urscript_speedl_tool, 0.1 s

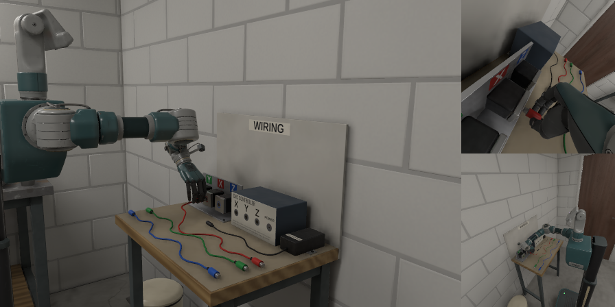R -117 397 1364, 8 100 5, 60 -1 -80, 11, tips 16 34 124, 21 60 125, 4 60 125, -13 55 123, -28 56 109. Base. Camera 459, 0 16 99, 100 -1 0

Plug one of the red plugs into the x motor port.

speedl(in_tool([0.022, -0.001, 0.000, 0.00, 0.00, 0.00]), a=5)
rq_move(255)
set_thumb([0.000, 0.000, 0.000])
set_index([0.000, 0.000, 0.000])
set_middle([0.000, 0.000, 0.000])
set_ring([0.000, 0.000, 0.000])
set_little([0.000, 0.000, 0.000])
set_base([0.000, 0.000, 0.00])
